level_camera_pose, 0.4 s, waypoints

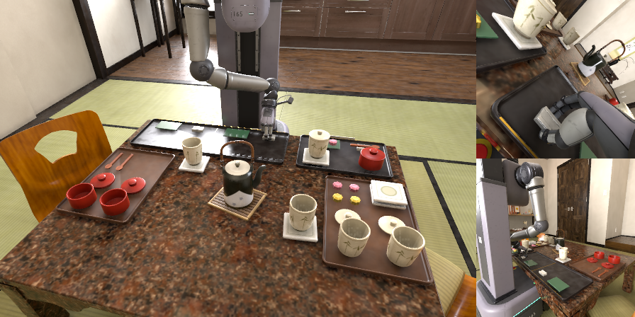R 112 653 1065, 0 100 0, -24 0 -97, 28, tips 12 19 105, 20 60 105, 5 59 105, -8 36 47. Base. Camera 996, -2 58 81, 100 3 0
R528663516500600500476500403028t500500500i500500500m500500500r500500500 B500500500

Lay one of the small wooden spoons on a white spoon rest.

R528663516500600500476500403038t500495500i500504500m500505500r500498505
